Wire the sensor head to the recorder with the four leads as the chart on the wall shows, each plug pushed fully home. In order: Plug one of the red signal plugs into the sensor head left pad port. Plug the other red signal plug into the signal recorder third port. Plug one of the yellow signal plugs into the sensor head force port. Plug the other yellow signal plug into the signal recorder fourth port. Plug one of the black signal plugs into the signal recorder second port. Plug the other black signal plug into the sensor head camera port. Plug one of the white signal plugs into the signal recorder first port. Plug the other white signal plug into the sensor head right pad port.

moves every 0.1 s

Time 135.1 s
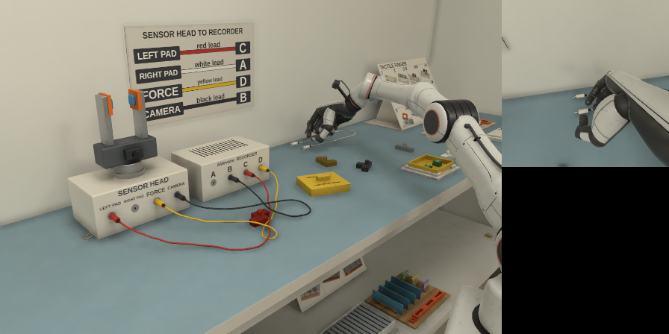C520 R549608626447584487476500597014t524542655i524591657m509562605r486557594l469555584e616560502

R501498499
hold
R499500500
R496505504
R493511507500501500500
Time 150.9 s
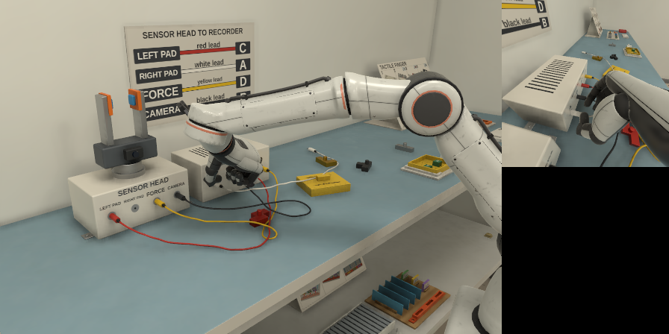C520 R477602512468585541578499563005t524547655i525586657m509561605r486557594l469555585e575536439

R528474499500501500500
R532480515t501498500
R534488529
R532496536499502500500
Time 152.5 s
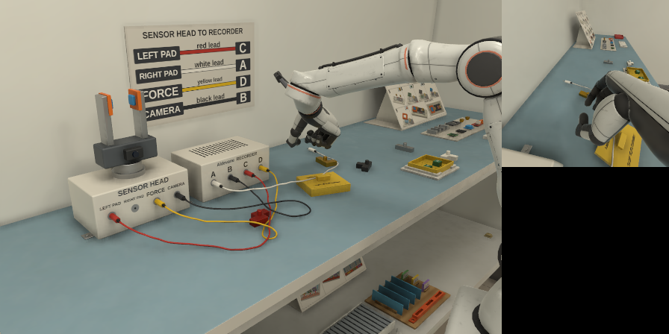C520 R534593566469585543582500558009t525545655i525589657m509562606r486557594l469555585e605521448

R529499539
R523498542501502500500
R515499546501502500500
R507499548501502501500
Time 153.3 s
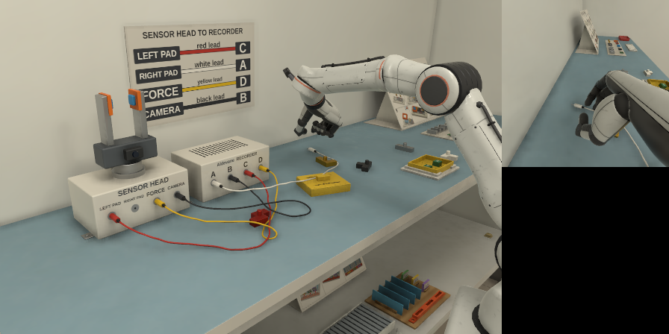C520 R545597608471585545584500554009t525545655i525589657m509562606r486557594l469555585e598535472

R506522530
R507522521502501501500
R506518512
R504513507
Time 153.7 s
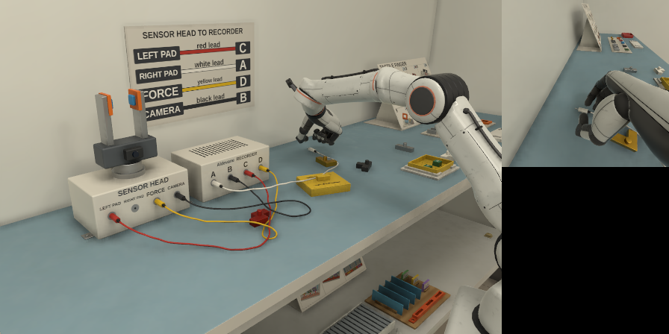C520 R547606617471584546585500553009t525545655i525589657m509562606r486557594l469555585e596542479

R502506503
hold
hold
hold
R501499499
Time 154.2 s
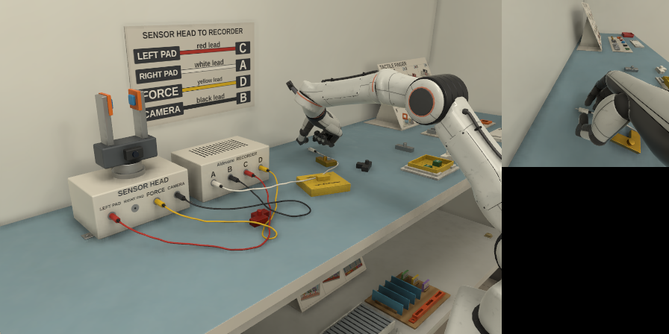C520 R548607617471584546585500553009t525545655i525589657m509562606r486557594l469555585e596542480

hold
R501499498
R500499498
hold
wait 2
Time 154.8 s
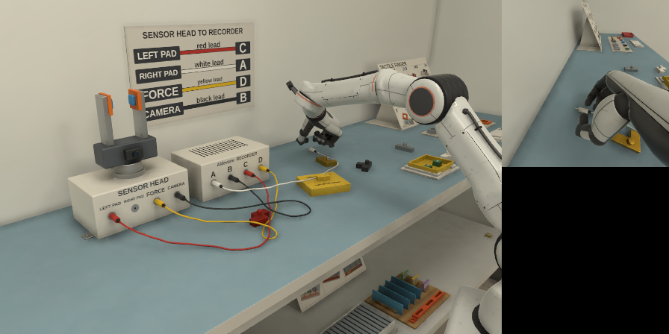C520 R548608617471584546585500553009t525545655i525589657m509562606r486557594l469555585e596542480

R504504502500499500500
R508510506
R509515507500498500500
R507516505
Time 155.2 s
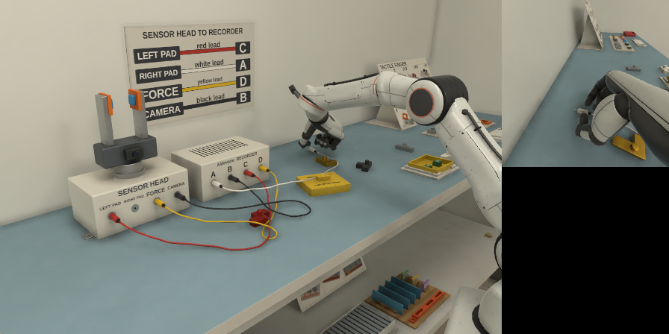C520 R550612620470584545584500555009t525545655i525589657m509562606r486557594l469555585e597543481

R505514502500499500500
R503513501
R502510500
R501507499
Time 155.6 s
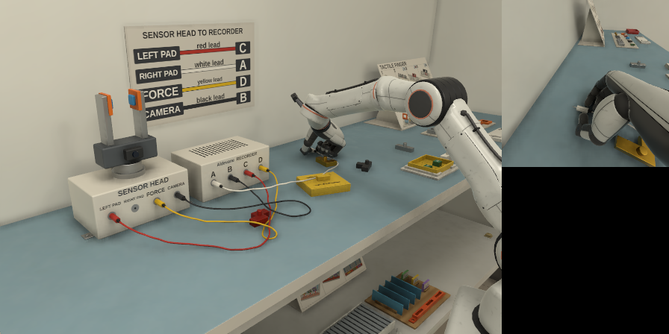C520 R551618621470584545583500555009t525545655i525589656m509562606r486557594l469555585e597544483

hold
hold
R500501499t499500500
R501499499t499504500i500498500
Rt499506500i500495500
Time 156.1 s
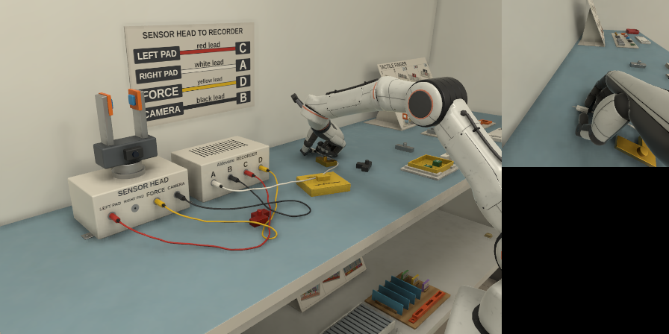C520 R551618621470584545583500556009t525545654i525589656m509562606r486557594l469555585e597544483

Rt500505500
Ri501495500
R500499499t500502500i501495500
Ri501495500
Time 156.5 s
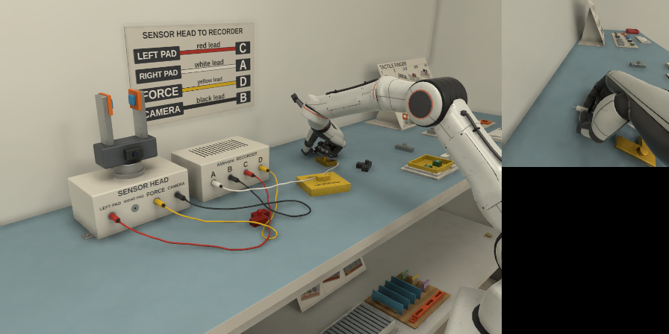C520 R551618621470584545583500555000t525550655i526583657m509561605r486557594l469555585e597544483

Rt499503500i500495500
Rt500500499i500499499
Rt500503498i500497498m500500498r500500498l501501498
Rt501506497i501494496m500499495r500500496l501501496
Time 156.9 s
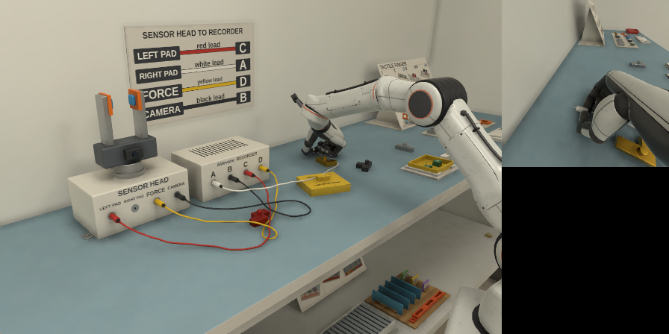C520 R551618621470584545583500555000t525551654i526581656m509562604r486557593l470556584e597544483

Rt501504498i501495498r500500496
Rt500503499i500497499m500500495r500500496l501501496
Rm500500495r500500496l501501497
Rr500500496l501501497
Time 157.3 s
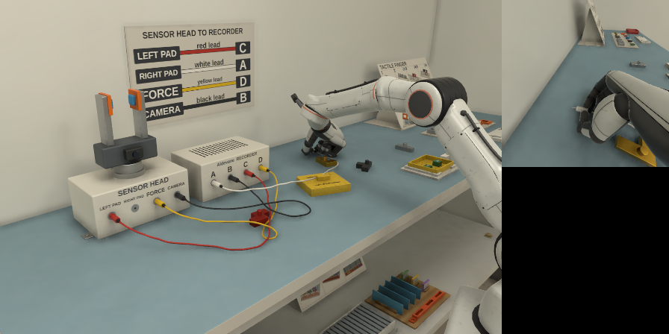C520 R551618621470584545583500555000t524551654i526580656m509561598r486557587l470557579e597544483

Rm500500496r500501496l500501497
Rm500500496r499501496l500501497
hold
R500498499m500501497r499501498l500501498
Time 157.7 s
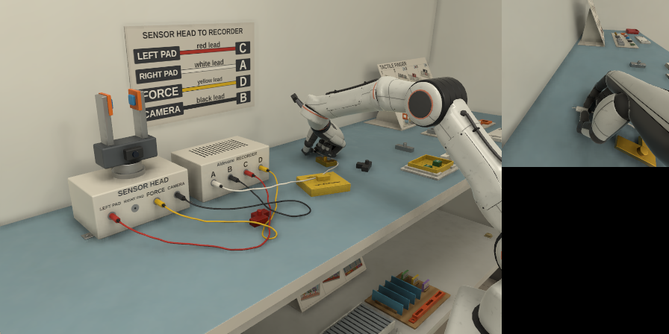C520 R551618621470584545583500555000t524551654i526580656m509561593r486558583l470558575e597544483

R500491496
R499482493m500502499r500502499l500500499
R498472491r500502499
R498466489r500502499
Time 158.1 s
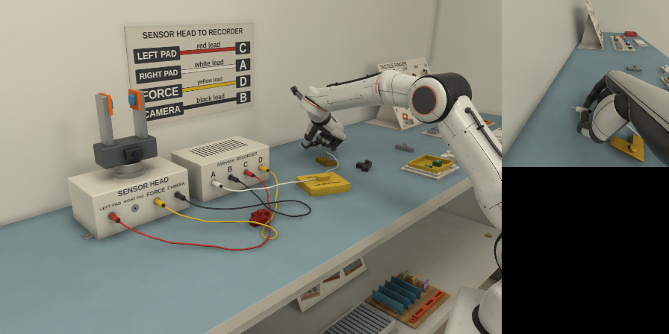C520 R551610618470584545583500555000t524551654i526581656m509563592r486560582l469559574e598541480

R496460486500499500500
R494455483500498500500t501503499
R493454482500497500500t501504499i501496498m500501499r500501499l501500499
R492454481500496500500t501505498i501495497m500501498r500501498
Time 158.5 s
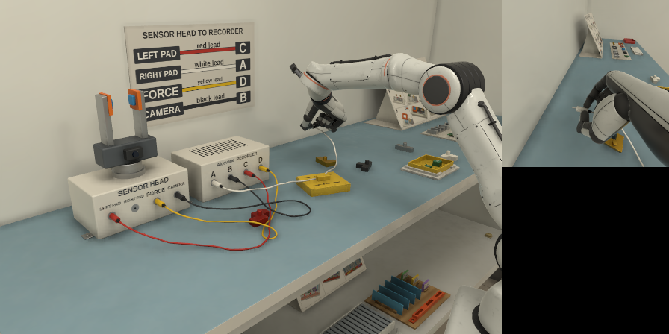C520 R548591611468584545581500558000t525551654i526580656m509564591r486561581l469559574e600535473

R491455481499497500500t501506498i501494497l500501498
R490455480499497500500t501506497
R490455480500496500500t501507497i501493497m500500499
R490454480500496500500
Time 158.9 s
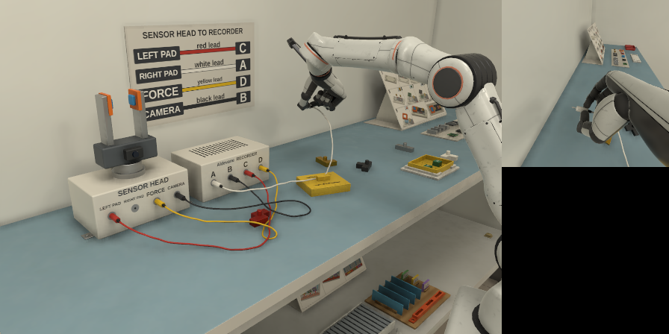C520 R544571602466584543578500562000t525552654i526580656m509564589r486561580l469560572e601530467

R490456480499497500500t501507497i501492497
R489455480500497500500t501508497
R490456481500497500500
R491457481500497501500
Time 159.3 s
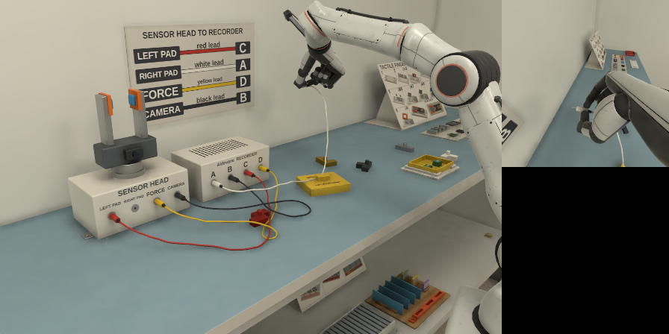C520 R539552593464584541575500566000t525552654i526580657m509564589r486561580l469560572e601529464

R492462484500497500500
R493468487500498500500
R494476489
R496482491500499500500
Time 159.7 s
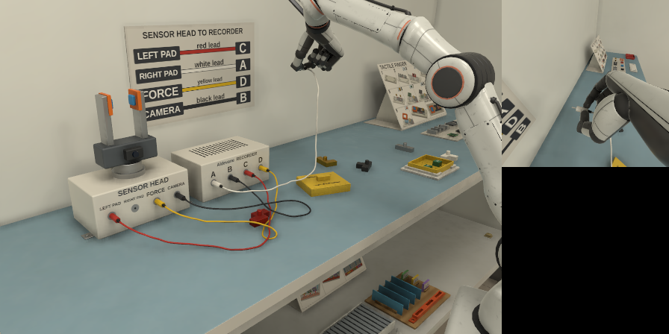C520 R536540588463584540574500567000t525552654i526580657m509564589r486561580l469560572e599529464

R499490496
Rt501505498i501495497r499501499
Rt501503499i501497498
Rm500500501r499500500l501500501
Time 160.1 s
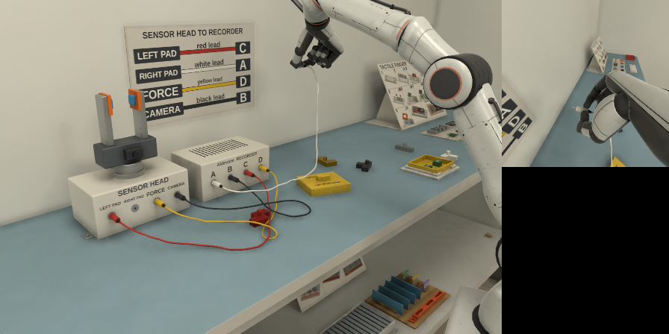C520 R535538587463584540574500568000t525551654i526580657m509564589r485562579l468560572e598530464

Rr500499501l501499501
Rm500499502 B501503500
B502511500
B503522500
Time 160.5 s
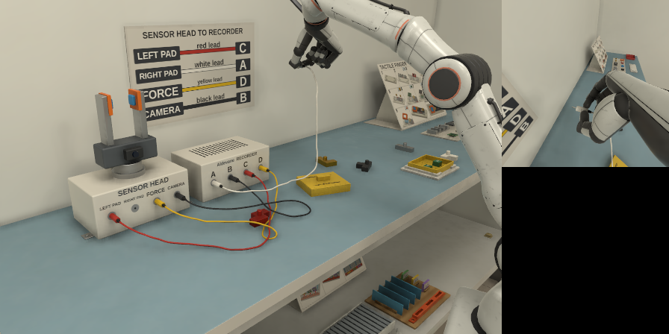C520 R533538585463584540573500568000t525551655i526580657m509563591r486560580l469559573e597530463

B505533500
B507542500
R499498498500500500500 B509549499
R500499498 B510555499
